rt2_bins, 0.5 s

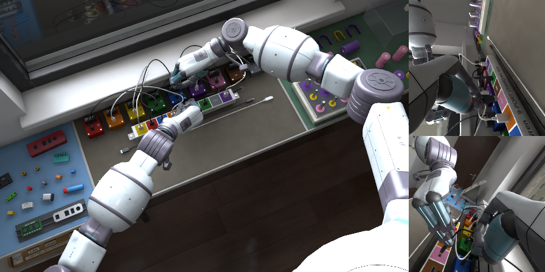R 767 -19 139, 0 47 -89, 1 88 47, 0, tips 25 49 134, 28 65 136, 9 56 78. L 714 -9 95, 78 -12 -62, 4 99 -15, 0, tips 22 -49 154, 25 -69 156, 9 -55 79. Base. Camera 148 151 1299, 34 -14 -93, -39 -92 0

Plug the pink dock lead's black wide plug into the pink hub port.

0 128 128 127 128 128 128 255 128 128 128 128 128 128 128 128 128 128 128 126 131 125 128 255 128 128 128 128 128 128 128 128 128 128 128 128
